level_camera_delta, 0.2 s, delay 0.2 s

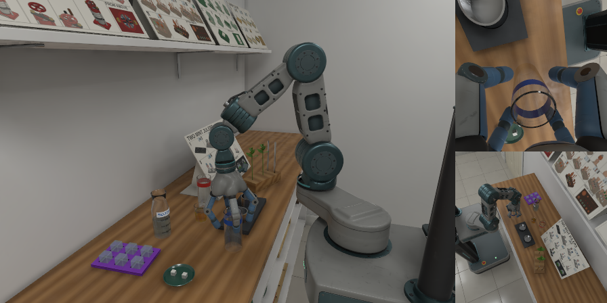R 7 463 767, 11 99 -5, 18 -7 -98, 77, tips 0 -48 158, 48 0 158, 0 48 157, -48 0 158. Base. Camera 564, -1 31 95, 100 2 0

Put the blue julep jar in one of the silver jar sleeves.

R500500500500500500469t500516500i482500500m500481501r518500500
